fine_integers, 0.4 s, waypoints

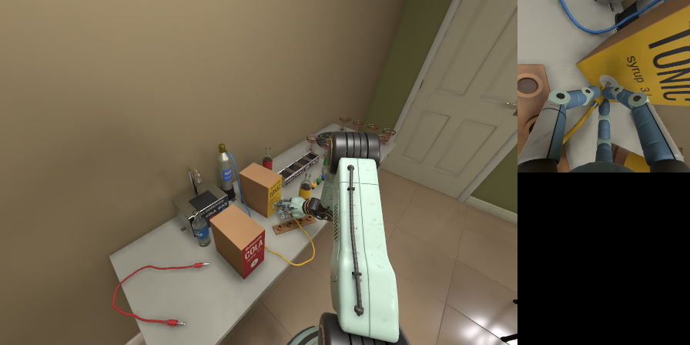R 478 -320 62, 81 18 -55, 46 -78 42, 8, tips 0 -14 144, 7 2 145, -13 8 145. Base. Head -38 38. Camera 37 157 772, 62 -49 -62, -62 -79 0
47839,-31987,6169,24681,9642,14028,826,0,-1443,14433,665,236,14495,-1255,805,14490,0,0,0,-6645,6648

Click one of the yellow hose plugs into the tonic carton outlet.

49497,-31555,6132,24680,9665,14019,599,-100,529,13269,-1102,-827,13229,1015,-730,12834,9,1,3,-6644,6644
